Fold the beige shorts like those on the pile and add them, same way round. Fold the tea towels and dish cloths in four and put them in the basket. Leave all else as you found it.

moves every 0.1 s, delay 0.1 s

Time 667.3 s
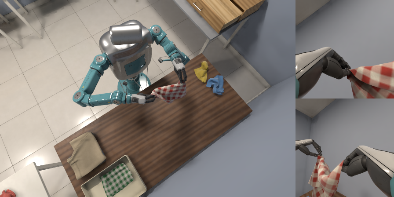C573 R508739326584545531554438444000t512545622i522547624m505547626e388761328 L552728347530559425477581554000t514463624i522452625m504452624e567781415

R503472497484511501500 L502503500
R504473496484511502500 L503503500
R504473497484511502500i496480489 L503504500
R505473497484511502500 L504504500
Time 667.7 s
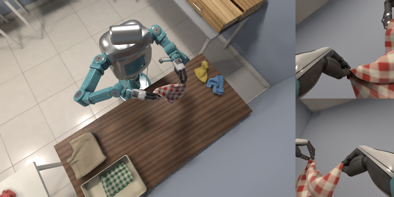C573 R509726323585553502547426453000t512545622i522546624m505548626e392755328 L553730347530559425478581554000t514463624i522452625m504452624e567782415

R506473497483511502500m501488492 L504504500
R506474496484511502500e514479502 L503504499
R504479497487509501500e510484502 L502503499
R503485498491507501500 L502502500
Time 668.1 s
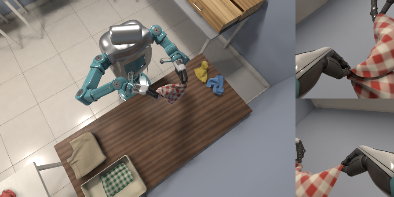C573 R512715320582552477543417464000t511545622i522546624m502547626e398747328 L554731347530559425477581554000t514463624i522452625m504452624e568784417

R502492498495504501500
hold
Rm503488493
hold
